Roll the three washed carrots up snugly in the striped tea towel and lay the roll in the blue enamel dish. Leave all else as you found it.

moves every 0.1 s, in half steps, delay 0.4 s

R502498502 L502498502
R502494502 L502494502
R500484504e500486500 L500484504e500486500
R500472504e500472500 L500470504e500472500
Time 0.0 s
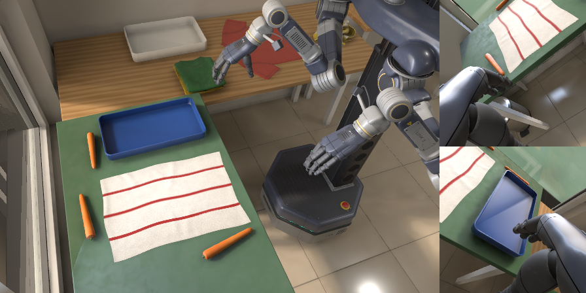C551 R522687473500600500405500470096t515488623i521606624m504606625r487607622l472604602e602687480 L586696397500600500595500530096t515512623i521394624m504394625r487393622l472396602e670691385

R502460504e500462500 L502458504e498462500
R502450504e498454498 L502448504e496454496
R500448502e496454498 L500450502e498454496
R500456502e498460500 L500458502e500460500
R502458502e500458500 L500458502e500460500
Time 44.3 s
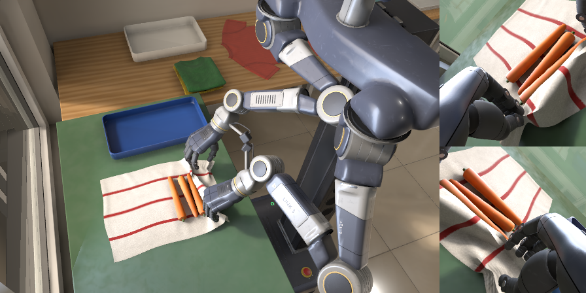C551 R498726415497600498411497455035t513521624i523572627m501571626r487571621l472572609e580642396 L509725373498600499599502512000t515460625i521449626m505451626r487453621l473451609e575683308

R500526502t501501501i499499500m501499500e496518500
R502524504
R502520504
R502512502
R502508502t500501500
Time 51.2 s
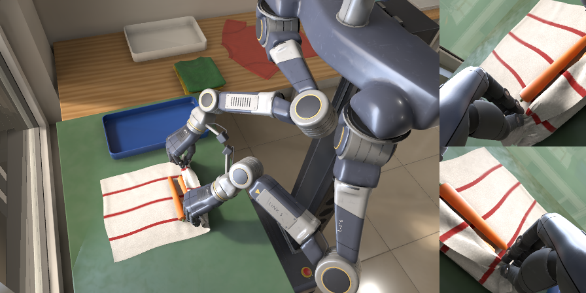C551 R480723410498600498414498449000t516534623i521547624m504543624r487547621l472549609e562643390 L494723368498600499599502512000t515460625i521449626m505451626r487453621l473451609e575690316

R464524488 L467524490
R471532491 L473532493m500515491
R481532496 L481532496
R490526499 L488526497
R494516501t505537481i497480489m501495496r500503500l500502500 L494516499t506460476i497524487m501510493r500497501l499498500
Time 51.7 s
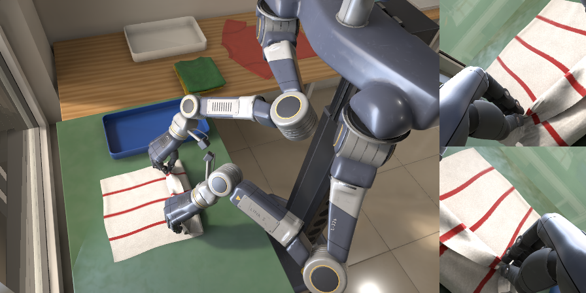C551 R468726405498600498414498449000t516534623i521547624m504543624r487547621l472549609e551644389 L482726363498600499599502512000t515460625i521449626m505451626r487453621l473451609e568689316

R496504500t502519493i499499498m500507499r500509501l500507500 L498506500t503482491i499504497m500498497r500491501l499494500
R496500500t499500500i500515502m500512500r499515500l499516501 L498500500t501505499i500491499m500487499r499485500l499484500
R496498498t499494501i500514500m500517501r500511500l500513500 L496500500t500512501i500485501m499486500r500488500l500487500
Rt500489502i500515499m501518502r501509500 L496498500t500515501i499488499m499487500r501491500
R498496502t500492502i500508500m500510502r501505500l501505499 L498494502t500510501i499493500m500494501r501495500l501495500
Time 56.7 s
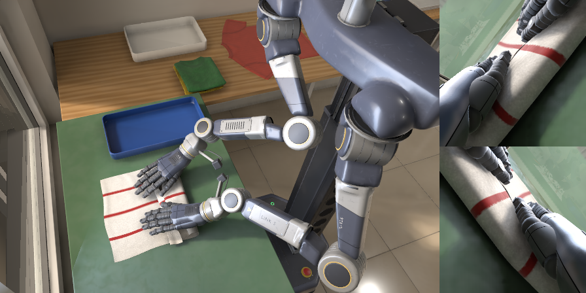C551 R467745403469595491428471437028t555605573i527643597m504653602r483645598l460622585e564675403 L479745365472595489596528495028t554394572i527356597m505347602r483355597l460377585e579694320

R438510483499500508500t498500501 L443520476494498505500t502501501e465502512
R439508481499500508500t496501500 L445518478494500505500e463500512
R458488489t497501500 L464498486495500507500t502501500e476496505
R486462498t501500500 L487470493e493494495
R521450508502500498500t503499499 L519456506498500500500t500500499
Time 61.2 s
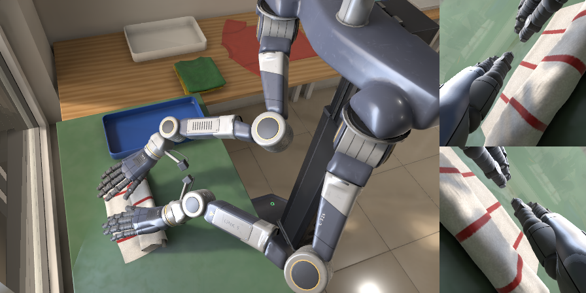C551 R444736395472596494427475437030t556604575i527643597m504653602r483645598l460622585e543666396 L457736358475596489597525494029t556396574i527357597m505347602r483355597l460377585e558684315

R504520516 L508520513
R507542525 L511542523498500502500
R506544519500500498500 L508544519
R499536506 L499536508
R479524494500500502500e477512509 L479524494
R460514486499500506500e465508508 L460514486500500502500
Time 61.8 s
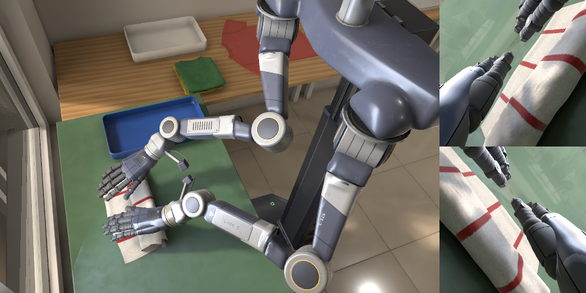C551 R444737396472596494427475437030t556604575i527643597m504653602r483645598l460622585e544668397 L457737358475596489597525494029t555396574i527357597m505347602r483355597l460377585e558685315

R450512483497500508500e461510512 L452516481496500504500
R446510482497500508500 L448514482495500507500t501502502
R448508484499500508500 L448514482495500507500
R448506484499500510500 L450516481495500507500t502502502e462494516
R448506484499500508500t501499500 L450516483495500507500t502501501e462492518
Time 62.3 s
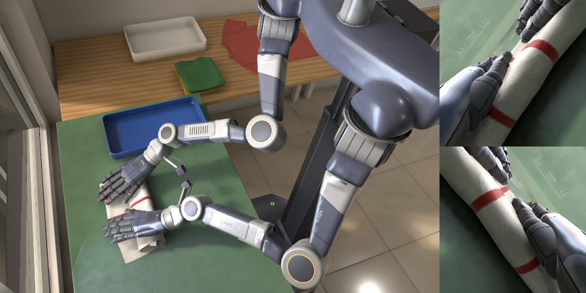C551 R440746397471595493427473437029t556604574i527643597m504653602r483645598l460622585e539673401 L453745359473595489596527494028t555395573i527357597m505347602r483355597l460377585e556688320

R448506484497500506500 L450518481494498505500t501500501
R448504484497500508500t500499500 L452516481494500505500t502501500
R454498485 L456510483495500507500
R473476491t499500500e476484499 L472490487
R496454496t499501500e498472480 L496466496
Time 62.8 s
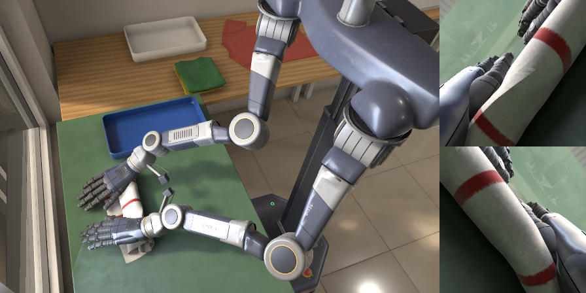C551 R425748392465593491429467437029t556604574i527643597m504653602r483645598l460622585e528676405 L438746354467593487594533494029t555396575i527357597m505347602r483355597l460377585e547685323

R529452509502500496500t498501500e521468468 L527454507500500500500t498499500
R554460518505500487500t499501500e532466464 L554458518503500492500t500499499
R565466523506500483500t501500500e532464466 L565466521503500488500
R561472521506500483500t501500500e529464471 L559472522502500486500t500500499
R538484514e514478484 L536486516503500490500
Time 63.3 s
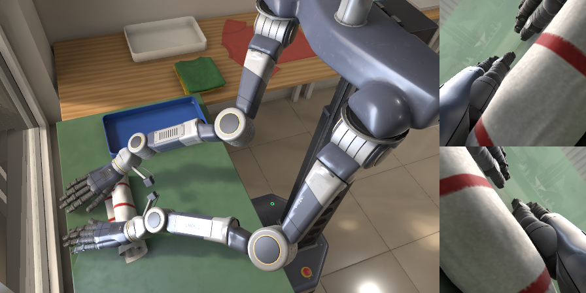C551 R415744389462592490430464438030t556603574i527643597m504653602r483645598l460622585e521674406 L429744351465593485594534493030t557397575i527357597m505347602r483355597l460377585e540681325

R513496507e500490496 L513496507t499500500
R500502504500500498500e494496501
hold
R504502500 L502502502
R513518494 L513518494
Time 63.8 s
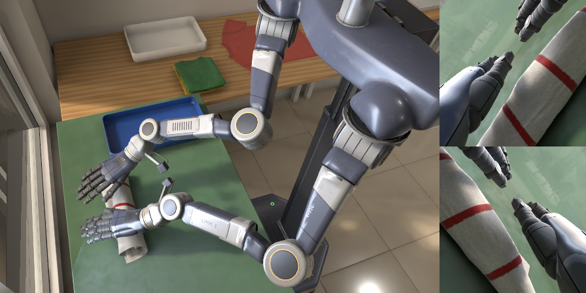C551 R430736393472596494427474437029t556604574i527643597m504653602r483645598l460622585e530665398 L443736355473596488596526494029t556396574i527357597m505347602r483355597l460377585e546679317

R521538490 L521536490
R515542492 L515542492e511514505
R504536496 L504536498e497506508
R481524494 L481524494e479498512
R461518490500500502500 L462520488e466490516
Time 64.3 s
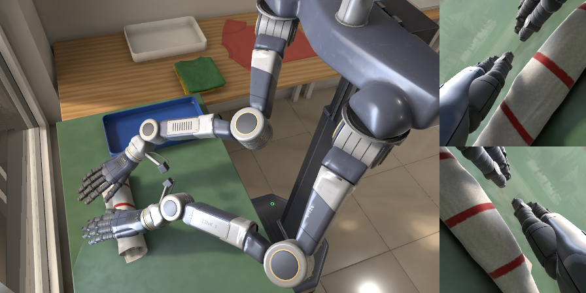C551 R431738393473596494427475436029t556604574i527643597m504653602r483645598l460622585e531666398 L444738355474596488597525494029t556396574i527357597m505347602r483355597l460377585e547679317

R448520486501500506500 L450520481496500500500t500501502
R442518482499500510500 L445520480494500505500t500501503
R448512486497500510500e462514524 L450518481495498507500t501502504
R452510487497500510500t501499501e458510525 L454518481495498507500
R450512485499500510500 L453520477492498505500
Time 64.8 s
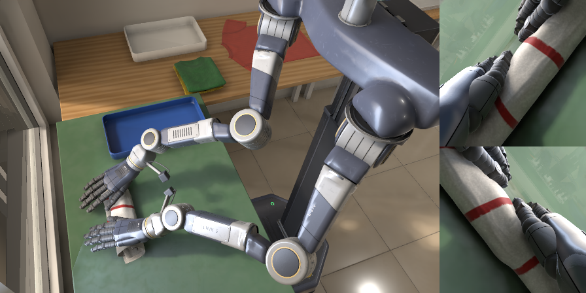C551 R429745390472596493427474437029t555604574i527643597m504653602r483645598l460622585e528670401 L442744353473596489596527494028t555395572i527357597m505347602r483355597l460377585e546680319

R448512486501500508500 L451522475492498505500t502502502
R448514486501500506500 L451524477494500505500t502501501
R452510487501500508500 L456516481494500505500t501501500
R471484493 L476494487
R492456499 L501468494
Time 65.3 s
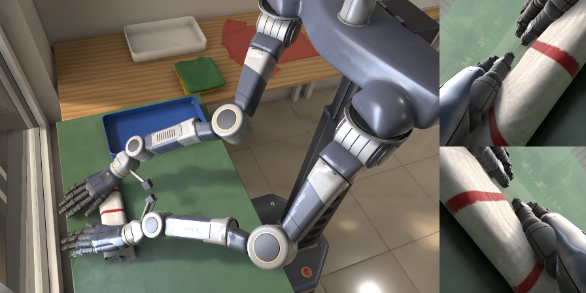C551 R414746385465593489429466438029t555604574i527643597m504653602r483645598l460622585e516672408 L427745348467594487594532494029t555396575i527357597m505347602r483355597l460377585e536678325

R502428498e514464464 L531438487499496506500t501500500e538496445
R506416499e514452460 L562424479503490506500t500499499e562498425
R517424494500504496500t499501500e516446460 L582432477504490504500
R527436489499510490500e520440460 L591448482504490500500t499499499
R530442485500516484500e516422460 L597464485506490497500
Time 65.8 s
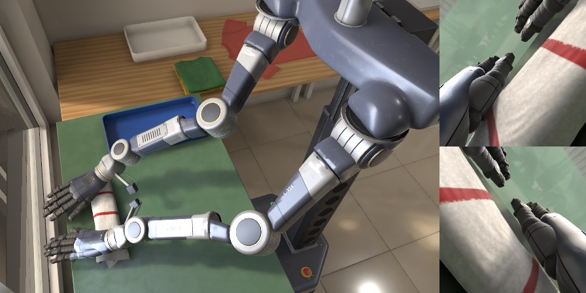C551 R404744382462592490431464437030t556603575i527643597m504653602r483645598l460622585e509671411 L418744344466593485594533493030t556397576i527357597m505347602r483355597l460377585e530674329

R534448484502520478500t500500499e510404465 L599474489506490499500
R544458479501520476500e507396473 L602478491506490499500
R552468476502520478500e508400481 L604478490506490497500
R556480476504520477500t498501500e515426486 L606478490504490498500
R557490473503518475500e525468487 L604478492504490498500
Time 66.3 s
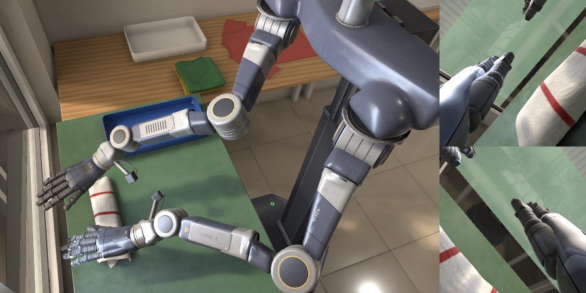C551 R409725379467594492424469443030t556604575i527643597m504653602r483645598l460622585e515655399 L439727338465593486593536504029t556396575i527357597m505347602r483355597l460377585e551676311

R552496476502520478500t498501501 L604478492506488497500
R540498483502520480500t501499500 L604480490506488497500
R523500493502512486500t501500500 L604480490506490497500e597482503
Rt498501500 L600480493506492497500
Rt494502500 L584484495506490497500
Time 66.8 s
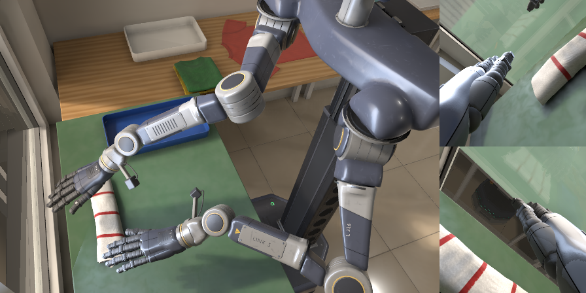C551 R424717372488599497410488458029t555604574i527643597m504653602r483645598l460622585e521633393 L467720334465593487592537515029t556396575i527357597m505347602r483355597l460377585e579682307

Rt496501500 L564490499506490495500
Rt499500500 L536496500504494496500
Rt503499500 L512502503
Rt503499500
hold
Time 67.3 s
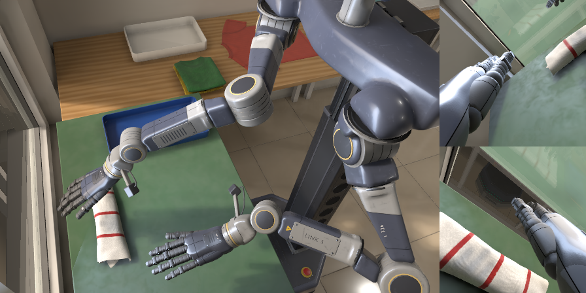C551 R430717369498600499406498467029t554605574i527643597m504653602r483645598l460622585e524634392 L493713331466593488589536527029t556396575i527357597m505347602r483355597l460377585e605679310

R502498504
L502498502
Rt504498501i500499502
Rt519481511i498491510m500494506r500498502l500500501
Rt521452530i497482517m500480516r501489510l502498504
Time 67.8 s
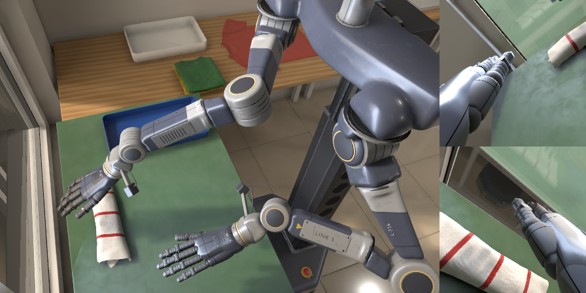C551 R430718369498600499406498467029t555604574i527643597m504653602r483645598l460622585e524634392 L497713331468594489589534530029t556396575i527357597m505347602r483355597l460377585e609678311

Rt500424544i496473521m500467519r503477518l506491510
Rt457410540i496473517m500465516r504470519l509486514
Rt441427522i497479511m500475509r503478512l509485513
Rt457457505m500485504r502484507l506490508
Rt482481497m500493501l503495503
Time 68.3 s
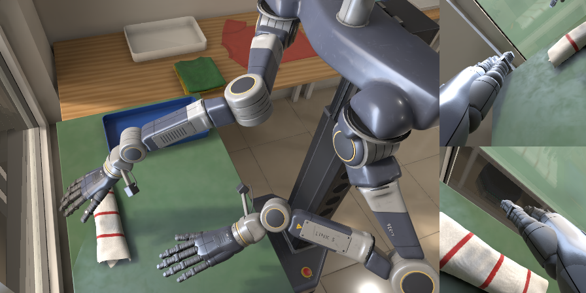C551 R430717369498600499406498467039t572586586i525635606m504646609r483641601l460622586e524634392 L497713331468594489589534530029t556396575i527357597m505347602r483355597l460377585e609678310

Rt491493498l501498501
R500516502498502502500t494504500i500495501m500494499r500493500l501497502
R500550502498506502500t496505501m500495500
R500566504500506500500t499505501i500495501m500495500r500495500e493550509
R500556504500504500500t499505501m500499501r500497500l500497502e489538509
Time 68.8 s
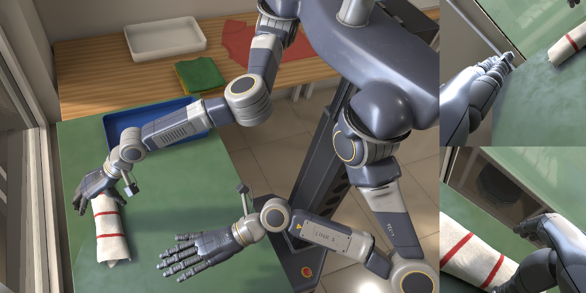C551 R430718369498600499406498467096t521490624i521606624m504607626r487609621l471604602e524634392 L497713331468594489589534530029t556396575i527357597m505347602r483355597l460377585e609678310

R500540502t500509501i500496501m500499500r500498500l500498501
R502530502t499500500i500499500m500498500r500499500
R502516504
Rt500495499
R502500504i500501500
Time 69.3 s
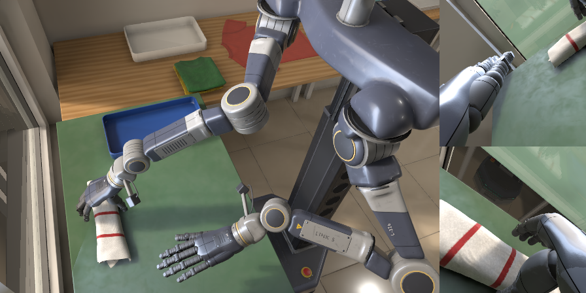C551 R429729369497600499404497471091t515495625i521600626m504601625r487601621l472601604e523643393 L497713330468594489589534530029t556396575i527357597m505347602r483355597l460377585e609677310

Rt500503500i500497500m500496500r500495500l500496502
Rt500512500i500489500m500488500r500487500l500488503
Rt500512500m500488500
Rt500511500i500490500m500488500r500488500l500489501
Rt500511500i500489500m500488500r500488500l500487500
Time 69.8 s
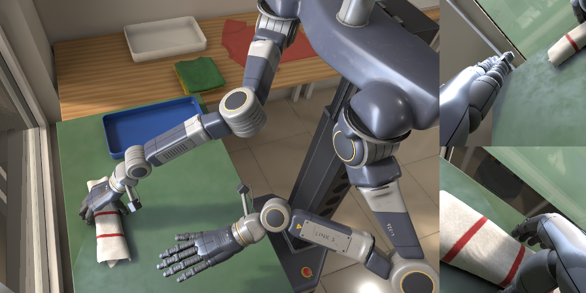C551 R430734369497600499404497471089t515495624i521599626m504599625r487600621l472597606e522646394 L498713331468594489589534530029t556396575i527357597m505347602r483355597l460377585e609678310

Rt500511500i500489500m500488500r500488500l500487500
Rt500511500i500489500m500488500r500488500l500488500
Rt500499500i500489500r500488500l500495500
Rm500501499r500501500l500495500
Rt499507500i500498499m500499499r500498499l500504500
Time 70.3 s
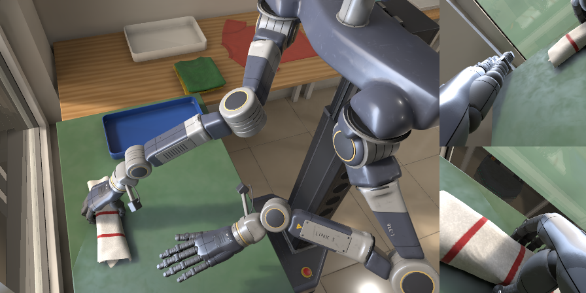C551 R430734369497600499404497471061t515508625i521584626m504583626r487583621l472580609e522646394 L498713331468594489589534530029t556396575i527357597m505347602r483355597l460377585e609678310

Rt499515500i500498499m500498499r501498499l500504500
Rt500518499i500495498m500495499r500498500
Rt500517500i500494499
hold
R500498502
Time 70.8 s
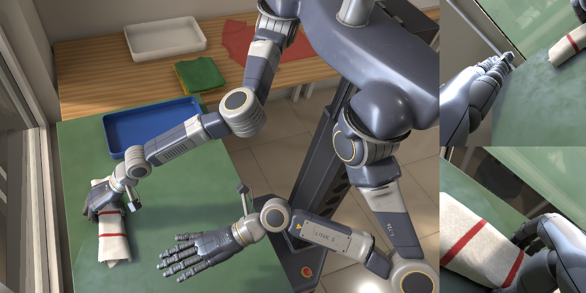C551 R430734369497600499404497471060t516502624i521577626m504578625r487577622l472570609e522646394 L497713331468594489589534530029t556396575i527357597m505347602r483355597l460377585e609678310

R500494502
R500488502
R500478502
R500468502
R502454502
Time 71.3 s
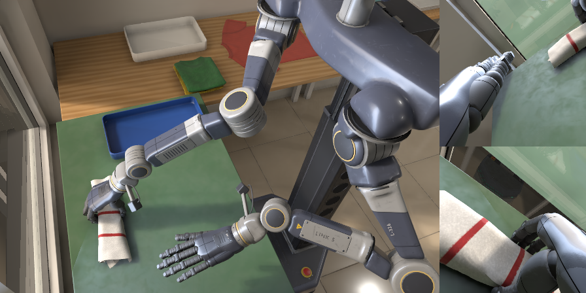C551 R430734369497600499404497471059t516504624i521578625m504577625r487577622l472574609e522646394 L497713331468594489589534530029t556396575i527357597m505347602r483355597l460377585e609678310

R502444502e507462493
R502436502e505456493
R500438504
R500460504
R502486502
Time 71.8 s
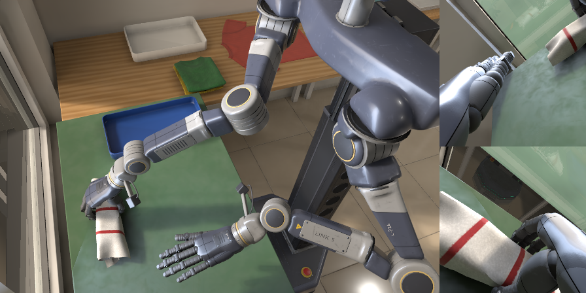C551 R430727369497600499404497471059t516504624i521578625m504578625r487577622l472574609e524642393 L497713331468594489589534530029t556396575i527357597m505347602r483355597l460377585e609678310

hold
hold
hold
hold
hold
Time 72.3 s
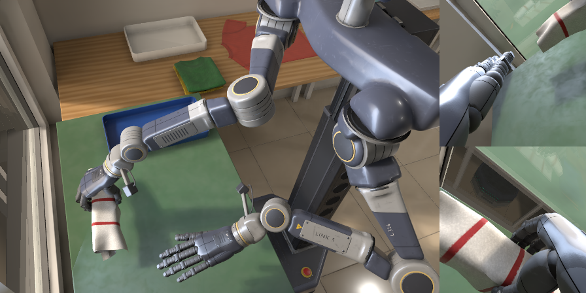C551 R430716369497600499404497471059t516504624i521578625m504578625r487577622l472574609e526634391 L497713331468594489589534530029t556396575i527357597m505347602r483355597l460377585e609678310

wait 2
R506496517500484500500
R512494535500470500500e479454508
R518492552500466500500e479464508 L502498504
R523492566500464500500e485482506
R524492570498462500500e485490506
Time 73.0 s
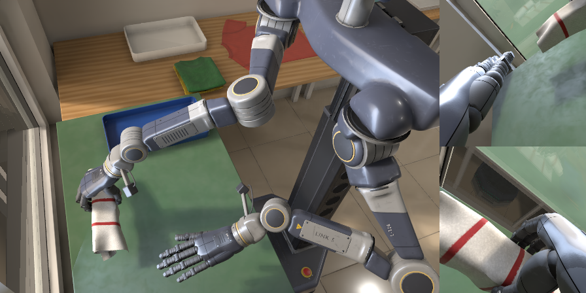C551 R430716369497600499405497469059t516504624i521578625m504578625r487577622l472574609e526634391 L497713330468594489589534530029t556396575i527357597m505347602r483355597l460377585e609678310

R524492568500464500500e479494508
R524494568500464500500e475494511
R523492566500464500500e469498513
R522494568500464500500e464504516
R524496570500464500500e460508519
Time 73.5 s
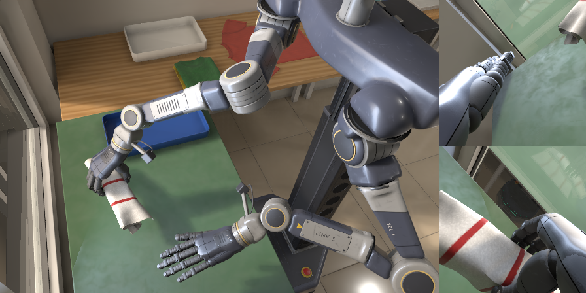C551 R435714385498600498420497440059t516504624i521578625m504578625r487577622l472574609e521626393 L498713331468594489589534530029t556396575i527357597m505347602r483355597l460377585e609677311

R526496570500464500500e458510521
R526498570500464498500e456514523
R524498570500466498500e455512527
R524500568500466500500e455514529
R524500568500464500500e455518531
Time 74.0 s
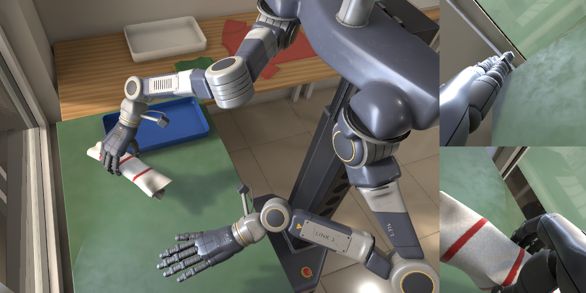C551 R442713403498600497445497416059t516504624i521578625m504578625r487577622l472574609e513626397 L498713331468594489589534530029t556396575i527357597m505347602r483355597l460377585e609678310

R524500568500464498500
R526500568500466498500
R526502570500466500500e460514535
R524502568500464500500e458510541
R523502566500464498500e464518538
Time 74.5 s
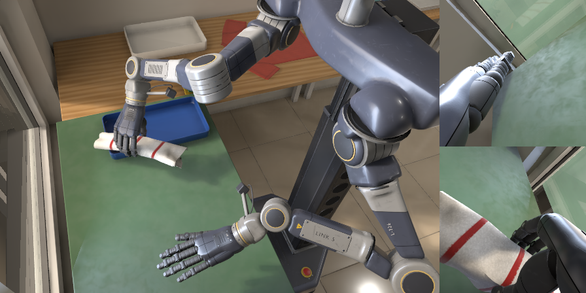C551 R448713422499600497477497403059t516505624i521578625m504578625r487577622l472574609e502630404 L498713331468594489589534530029t556396575i527357597m505347602r483355597l460377585e609677310

R524504568500466500500e470528536
R523504566500466500500e474524533
R520502556502466500500e477520531
R515500545500468500500e483514526
R511500525500480498500e488502517
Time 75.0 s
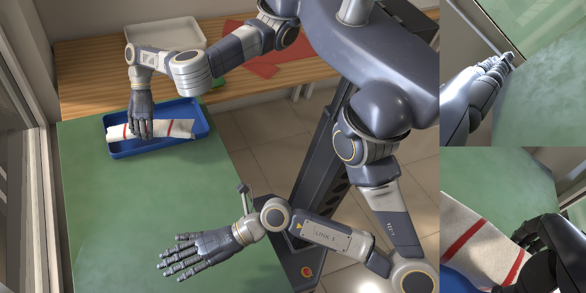C551 R455714440500600497510497401058t516505624i521578625m504578625r487577622l472574609e491634413 L498713331468594489589534530029t556396575i527357597m505347602r483355597l460377585e609677310

R505500509
hold
hold
hold
hold
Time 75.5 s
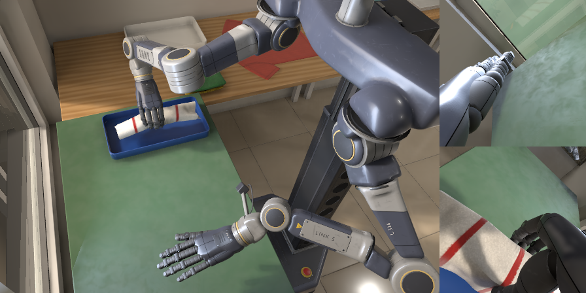C551 R459715452502600497535496406058t516505624i521578625m504578625r487577622l472574609e486639421 L498713331468594489589534530029t556396575i527357597m505347602r483355597l460377585e609678310

R500500500
hold
hold
hold
hold
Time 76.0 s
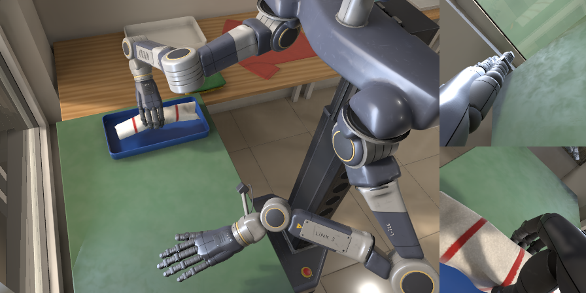C551 R459715452502600497535497406058t516505624i521578625m504578625r487577622l472574609e486639421 L498713331468594489589534530029t556396575i527357597m505347602r483355597l460377585e609678310

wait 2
R501522508500500502500
R500546514
R496552521
R493546523
R493540525e487520530
R494532523
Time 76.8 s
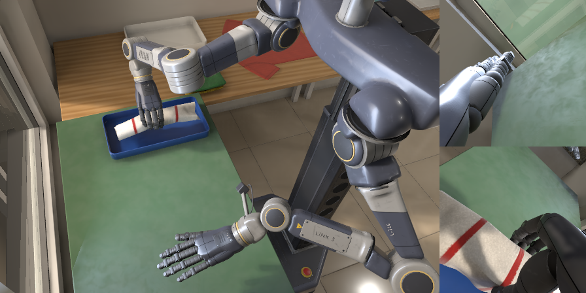C551 R458717452501600497535497406058t516505624i521578625m504578625r487577622l472574609e485640422 L498713331468594489589534530029t556396575i527357597m505347602r483355597l460377585e609678310

R496524519502498502500
R497518512m500496499
Rt499510500i500499500m500501500r501503500l500505501
Rt499500501i500510501m500511501r501513500l500514500
R502500502t499493500i500517500m500518500r500518500l500521497
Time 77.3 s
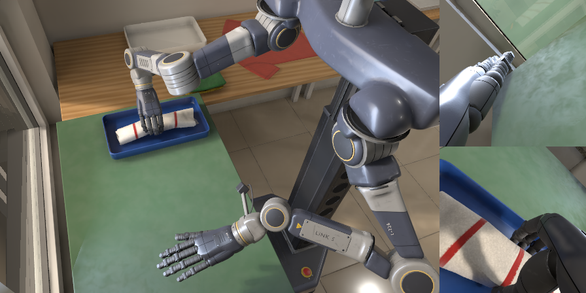C551 R456730458501600497535497406058t516505624i521578625m504578625r487577622l472574609e482648429 L497713331468594489589534530029t556396575i527357597m505347602r483355597l460377585e609678310

Rt499490499i500516499m500516499r500516499l501515497
Rt499490499i500509499m500509499
Rt500496500l500503499
Rt500499500l500502499
Rt500502500i500499500
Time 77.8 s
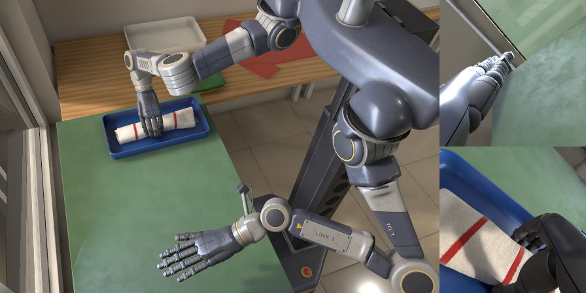C551 R456733459501600498536498407068t515505625i521588626m504588626r488588622l472588609e482650430 L498713331468594489589534530029t556396575i527357597m505347602r483355597l460377585e609678310

hold
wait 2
R502482502
R502460502500502500500
R506440501500504500500
R515428504500506500500e500456484
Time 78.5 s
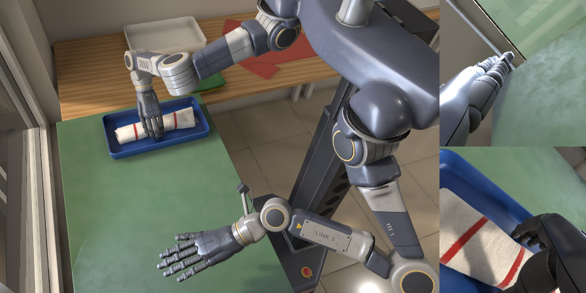C551 R456733459501600498536498407084t515497624i521596625m504596625r488597621l473595607e482650430 L498713331468594489589534530029t556396575i527357597m505347602r483355597l460377585e609678310

R531428511500516500500e500442484
R546436517500528500500e499430490
R559450522498532500500e498428500
R567462523498532500500e497442508
R561472521500532498500e499464506
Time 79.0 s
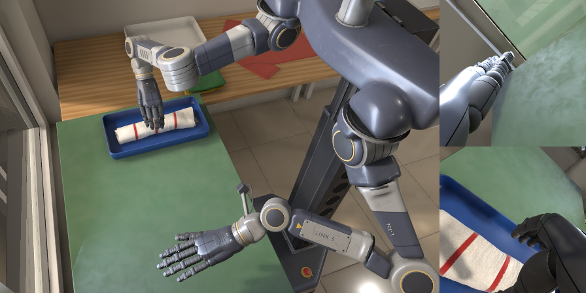C551 R458719460500600498531498405084t515497624i521596625m504596625r488597621l473595607e482643427 L498713331468594489589534530029t556396575i527357597m505347602r483355597l460377585e609678310

R548480519500530498500e498482504
R527490511500518498500e498490502
R511496505e500496498
hold
R500500502500500500500
